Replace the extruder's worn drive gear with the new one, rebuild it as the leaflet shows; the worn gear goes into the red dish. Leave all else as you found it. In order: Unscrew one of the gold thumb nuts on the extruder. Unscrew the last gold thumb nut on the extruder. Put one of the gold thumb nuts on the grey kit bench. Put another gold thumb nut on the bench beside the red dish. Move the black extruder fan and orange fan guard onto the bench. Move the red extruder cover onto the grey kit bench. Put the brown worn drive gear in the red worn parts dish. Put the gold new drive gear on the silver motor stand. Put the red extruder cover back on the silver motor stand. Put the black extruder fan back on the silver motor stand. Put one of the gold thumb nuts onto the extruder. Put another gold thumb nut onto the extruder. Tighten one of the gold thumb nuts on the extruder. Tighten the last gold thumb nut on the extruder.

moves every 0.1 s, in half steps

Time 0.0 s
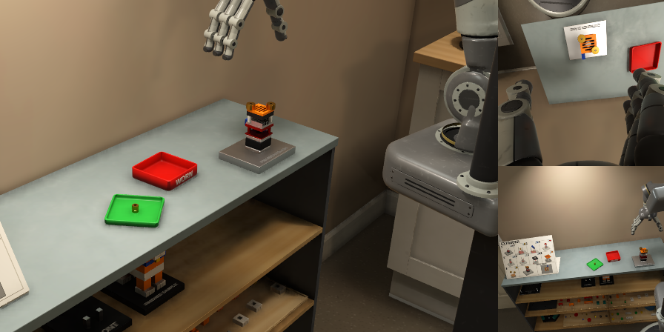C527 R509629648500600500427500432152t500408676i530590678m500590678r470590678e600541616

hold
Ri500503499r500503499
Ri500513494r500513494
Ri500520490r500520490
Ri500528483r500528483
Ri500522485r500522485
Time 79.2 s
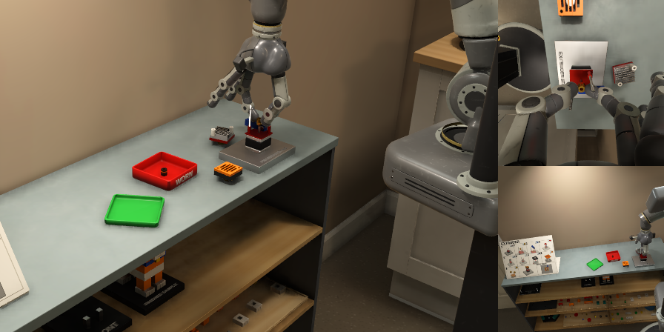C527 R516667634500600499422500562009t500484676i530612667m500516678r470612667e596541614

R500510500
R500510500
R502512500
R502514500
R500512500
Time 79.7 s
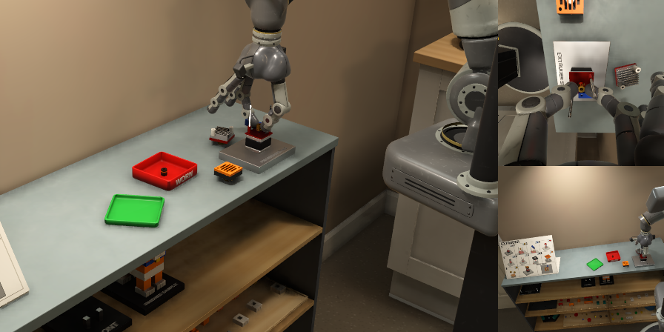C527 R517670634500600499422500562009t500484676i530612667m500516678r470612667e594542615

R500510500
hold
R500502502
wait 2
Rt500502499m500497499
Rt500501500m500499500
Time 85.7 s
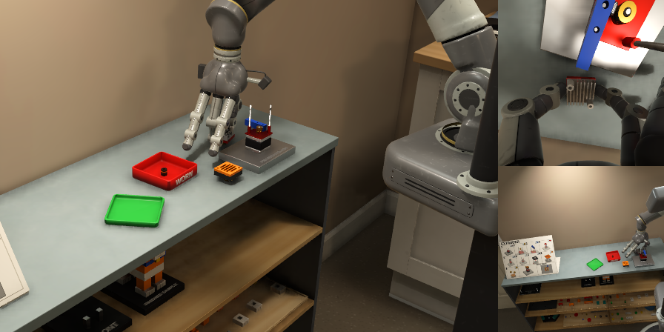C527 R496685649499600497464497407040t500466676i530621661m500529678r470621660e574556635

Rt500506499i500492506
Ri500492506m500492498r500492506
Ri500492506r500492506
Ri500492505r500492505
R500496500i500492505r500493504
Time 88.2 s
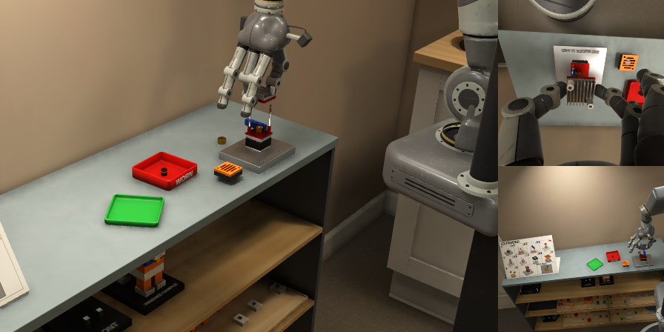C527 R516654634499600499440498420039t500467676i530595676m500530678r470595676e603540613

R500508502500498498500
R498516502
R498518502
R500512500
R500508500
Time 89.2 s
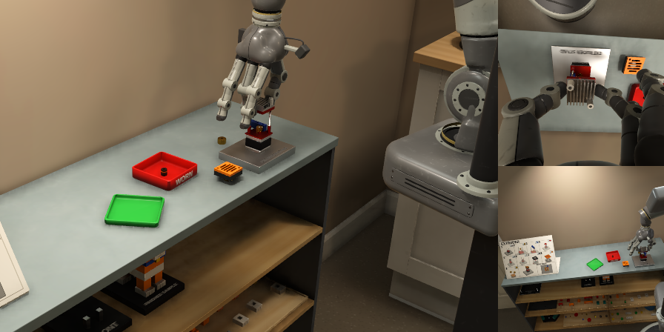C527 R516661634500600498441499419039t500467676i530595676m500530678r470595676e599541616

R502516500
R502522500
R500530500
R500534500
R500530500
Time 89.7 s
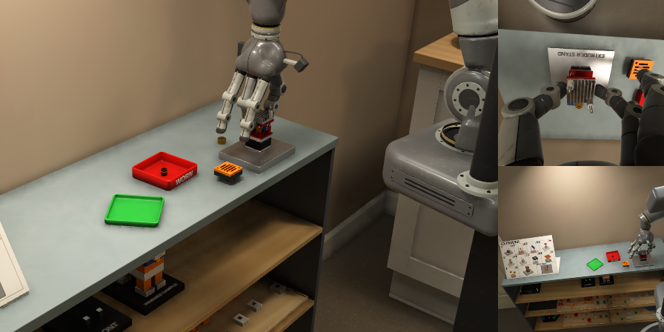C527 R516668634500600498441499419039t500467676i530595676m500530678r470595676e596542618

R500520500
hold
R500502500
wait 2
Rt500505499m500495499
Rt500502500m500498500
Rt500499500m500501500
Rt500498500m500502500
Rt500496500m500503500
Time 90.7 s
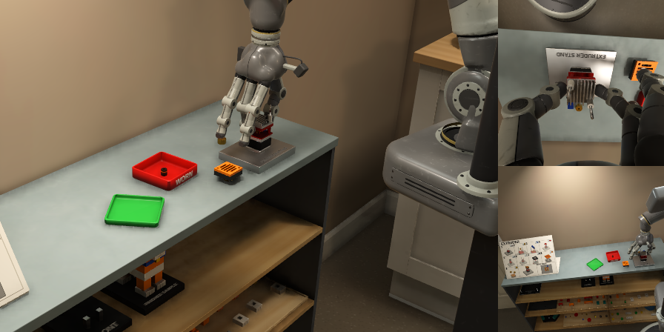C527 R516670634500600498441499419043t500465676i530595676m500531678r470595676e595543619

Rt500496500m500503500
Ri500502499m500503500r500502499
Ri500515492m500503500r500515491
Ri500520488r500517491
Ri500520487r500516490
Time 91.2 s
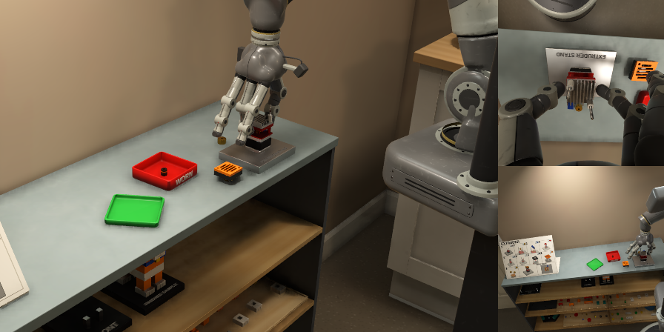C527 R516670634500600498441499419050t500462676i530610668m500535678r470610668e594543619

R500496500i500516489r500515489
R500482500i500511492r500511491
R500466500i500507495r500512490
R502444500
R500426500i500501499
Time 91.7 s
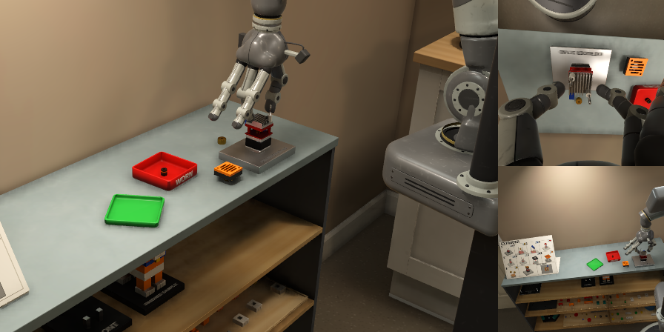C527 R516660634499600499441498419050t500462676i530623658m500536678r470623658e598541616

R498426496
R493440491t500501500m500499500r500501499
R484476473i500502498
R474512452
R465544433498500500500
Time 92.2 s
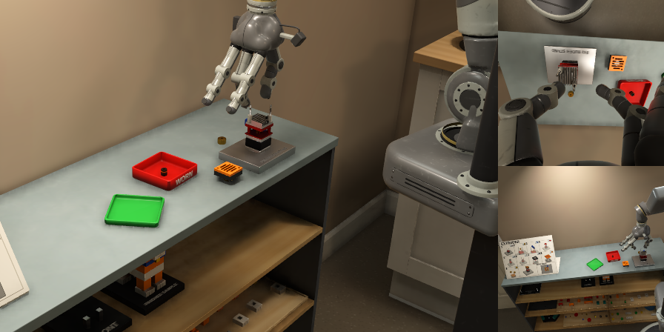C527 R512653626499600498441498419049t500462676i530623659m500535678r470623658e601540613

R458560421i500503497r500502498
R457564417
R460566419
R469566440498498504500
R481564463
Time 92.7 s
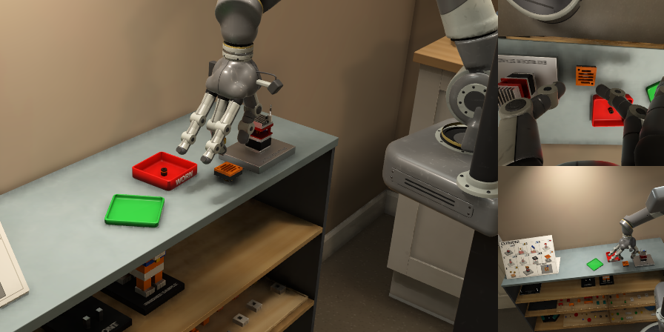C527 R502672607499600498442498419049t500462676i530623659m500535678r470623659e585546616

R493550483
R498532494
R500516500
hold
hold
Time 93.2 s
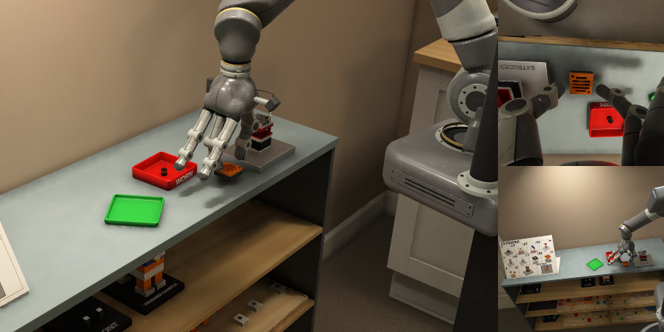C527 R501678605498600497442497419049t500462676i530623659m500535678r470623659e580548617

hold
R500508500
R500516500
R500526500
R500530500
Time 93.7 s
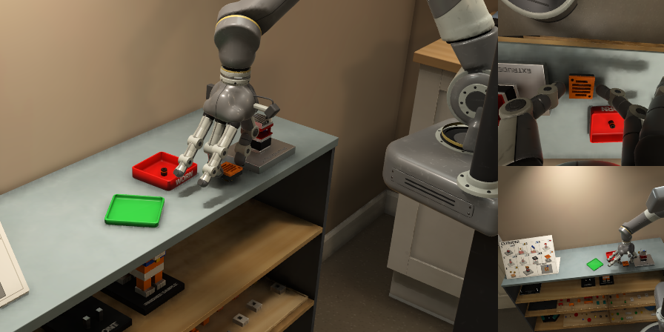C527 R501682605498600497442497419049t500462676i530623659m500535678r470623659e578549618

R500524500
R500516500
hold
hold
Rt500504500i500502498m500496500r500502498
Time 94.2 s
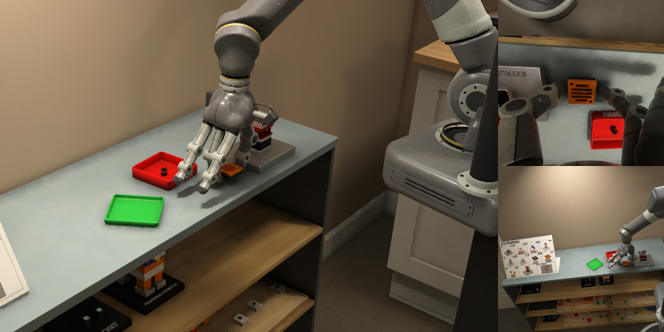C527 R501685605498600497442497419049t500462676i530623659m500535678r470623659e575551619

R500500500t500505500m500495500
Rt500505500
Rt500505500m500495500
Rt500501500m500499500
Rt500503499i500502498m500495499r500501499
Rt500505499i500497502m500493498r500497502
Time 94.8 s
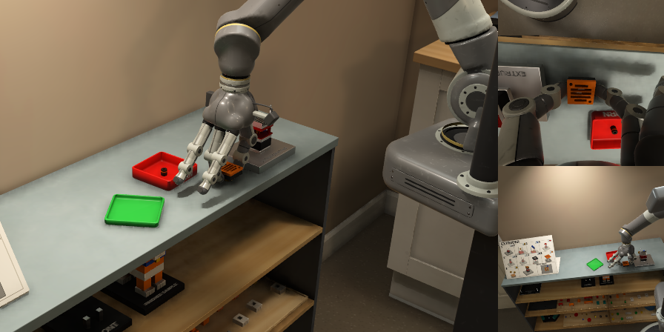C527 R501685605498600497442497419039t500468676i530621660m500530678r470621660e575551619

Ri500494505r500494505
Rt500505499i500494505m500492498r500494505
Ri500497502r500496503
Ri500497502
R500496500r500498501
R500484500i500496502r500498501
R502468502i500496503r500497502
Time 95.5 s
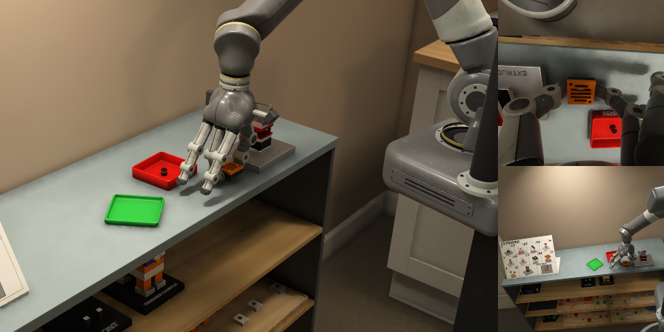C527 R501684605498600497442497419038t500468676i530611668m500529678r470611668e576550618

R504454506i500495503r500495503
R507444513
R516438531i500499500
R526436548i500499501r500497502
R531436558i500497501r500496502
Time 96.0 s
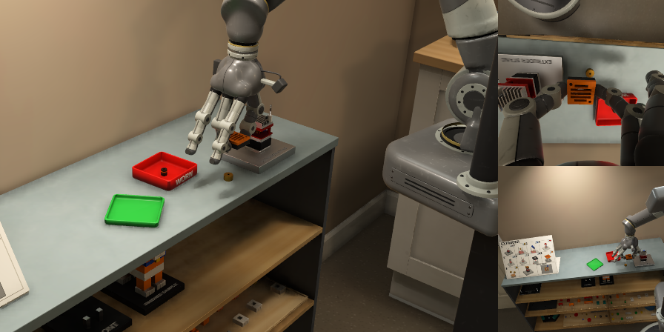C527 R504668612498600497442496419038t500468676i530607671m500529678r470606671e589544617

R533436562500502498500
R533434562i500499500
R533436562i500497501r500498501
R531444558
R526458550
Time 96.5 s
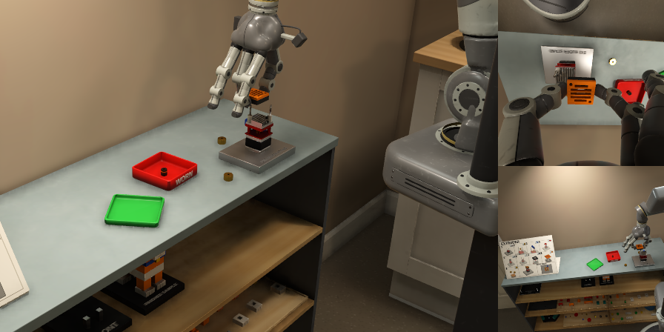C527 R513651628497600497441496419038t500468676i530601673m500529678r470601673e603540613

R519488537
R512518523
R505530512
R500526504
R500514500
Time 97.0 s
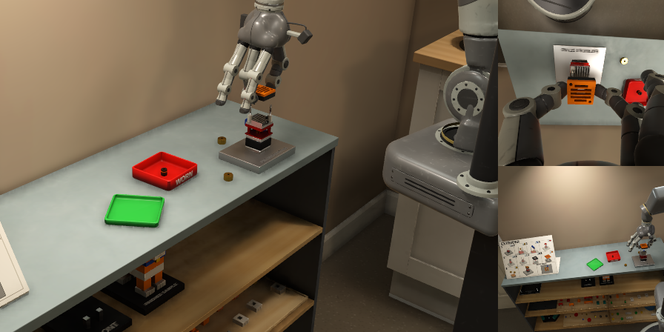C527 R516653634498600497441497419038t500468676i530600673m500529678r470601674e603540614

hold
hold
R502508500
R502516502500500502500
R500516502
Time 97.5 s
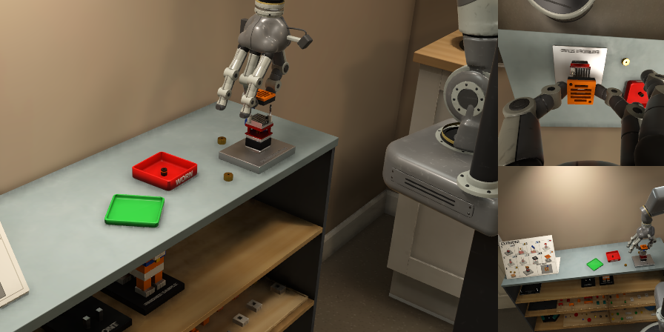C527 R516656634498600497441497419038t500468676i530600673m500529678r470601674e602540614

R500512500
R500510500
R500508500
R500508500
R500510500
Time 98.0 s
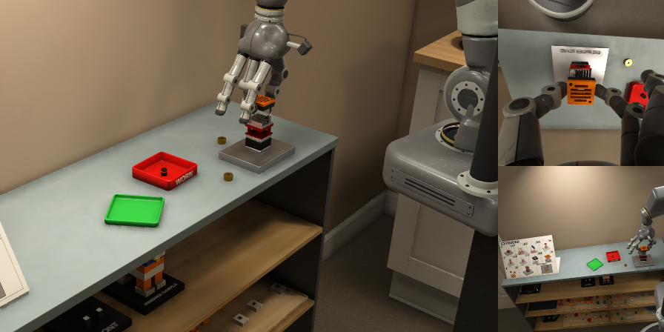C527 R516659634498600497441496419038t500468676i530600673m500529678r470601674e601540615

R500510500
R500512500
R500512500
R502512500
R502512500
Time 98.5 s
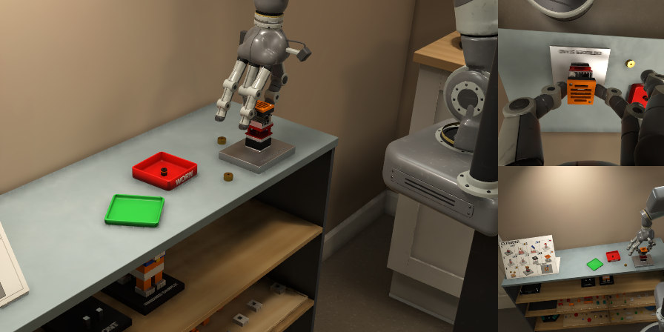C527 R516662634498600497441496419038t500468676i530600673m500529678r470601674e600541616

R500510500
R498506500
hold
hold
hold
Rt500504499m500495499r500499500
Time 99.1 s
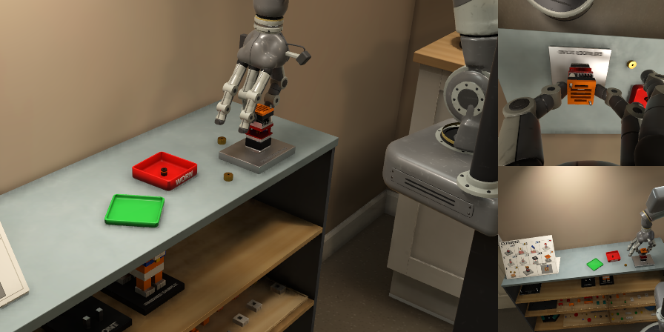C527 R516664634498600497441496419038t500468676i530600673m500529678r470601674e599541617

Rt500501500m500498500
Rt500499500m500501500r500501500
Rt500498500m500502500r500501500
Rt500496500m500503500
Rt500496500m500504500
Ri500506497r500505497
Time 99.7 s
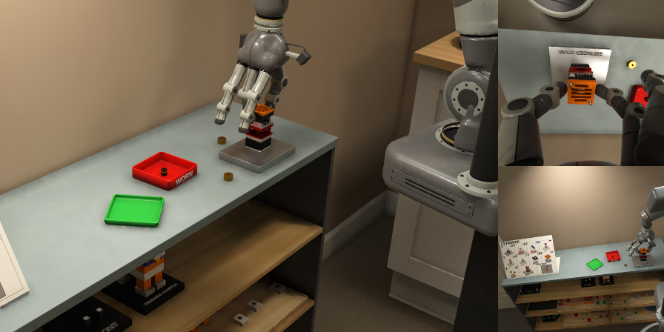C527 R516664634497600497441496419045t500465676i530600673m500533678r470601674e599541617

Ri500514492r500514491
Ri500519488r500516490
Ri500515490r500515489
R502496500i500511492r500510492
R502484500i500506495r500507494
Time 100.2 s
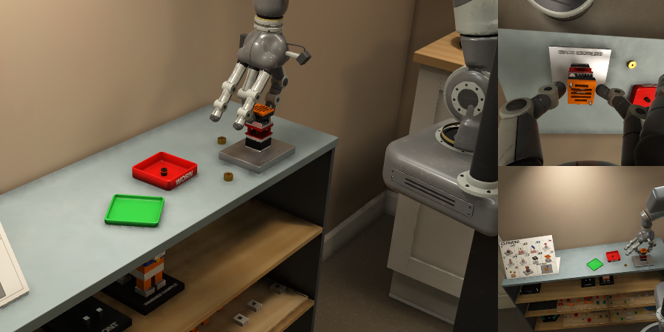C527 R516663634498600497441496419048t500463676i530621660m500535678r470620661e599541617

R500470500i500503497
R500450500
R504440498i500503497r500501499
R513454491r500501499
R525480484
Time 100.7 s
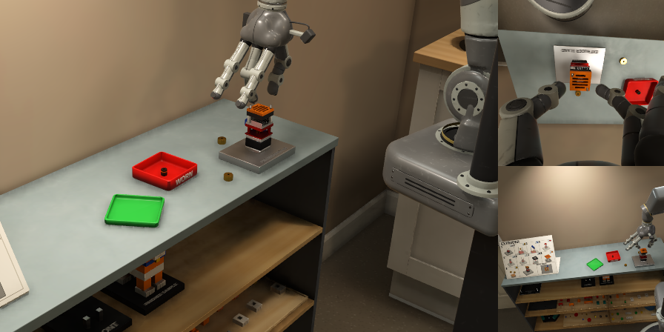C527 R518651633497600497441496419048t500463676i530622660m500535678r470624658e606539612

R534510475
R540528471i500504496
R532528477
R521518486
R509508493i500503497
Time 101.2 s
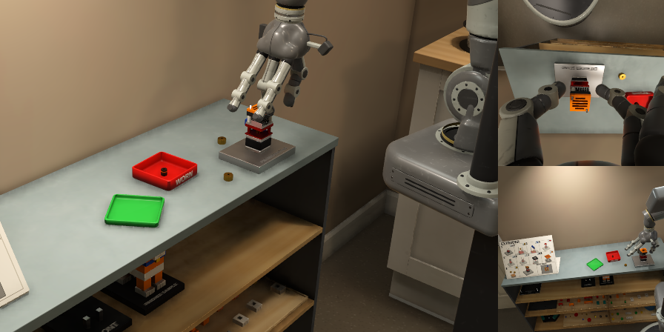C527 R526656627497600497441496419048t500463676i530622659m500535678r470624657e611538607

hold
Ri500503497
hold
Rt500499500i500505496m500501500
Rt500492503m500508502
Rt500474505m500526504
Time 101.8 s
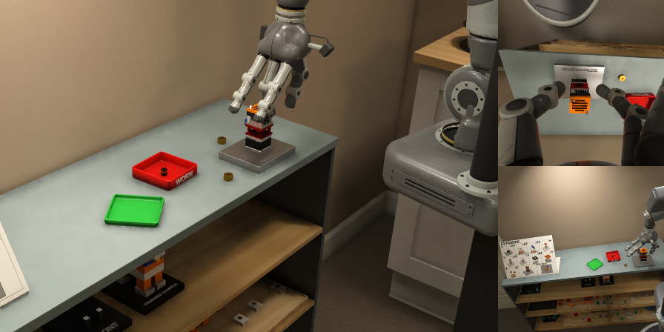C527 R526656627497600497441496419052t500462677i530624658m500537679r470624657e611538607

Rt500456503i500501499m500538503
Rt500454498m500545498
Rt500466495m500532496
Rt500483495m500518496
Rt500491497
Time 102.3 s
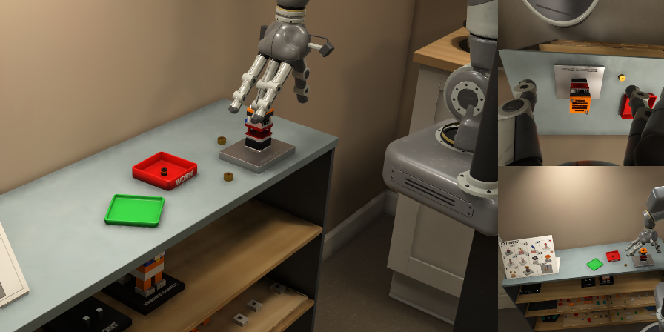C527 R526656627498600497441496419152t500411678i530625656m500589679r470624657e611538607

Rt500496498
Rt500502499m500496500
R498500500500504500500t500511500m500488500
R496500502500508500500t500511499
R494498504500514500500t500510499m500490499
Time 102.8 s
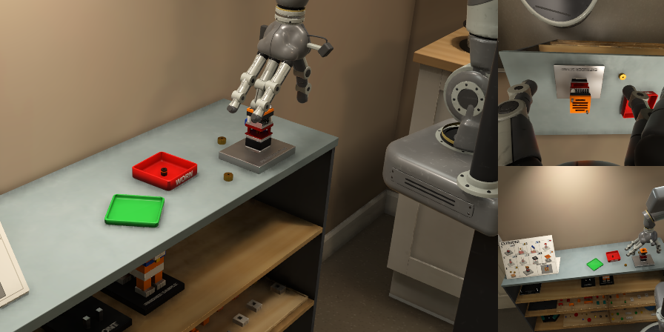C527 R526656627497600497439496421139t500417677i530625656m500579679r470624657e611538607

R492498507500522500500t500508499m500490499
R489496509500530500500t500507500m500490500
R487496509500536500500t500506500m500489500
R487498509500538498500t500507500m500488500
R485498511500540500500t500507500m500489500
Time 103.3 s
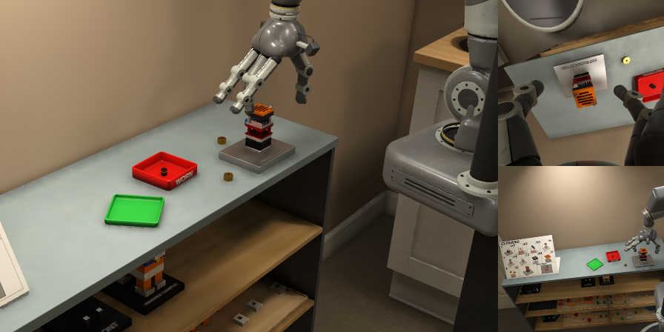C527 R523655630498600498418497443113t500428676i530625656m500564678r470625657e608538609

R483496513500542500500t500508500m500489500
R485496511500542500500t500508500m500488500
R483496511500540500500t500509499m500488498
R485496511500540500500t500509500m500488493
R485496511500542500500t500509500m500488487
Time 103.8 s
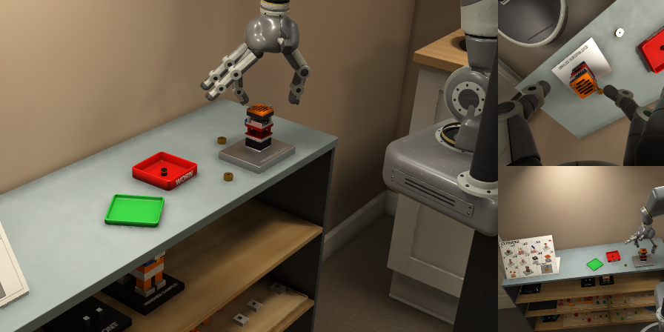C527 R518654633497600499402497480083t500439676i530625656m500545676r470625657e605539611

R485498511500542500500t500509500m500488484
R485498511500540500500t500510500m500489489
R483496511500540500500t500510496m500490494
R485496511500540500500t500512490m500491499
R485496513500542500500t500512485m500495499
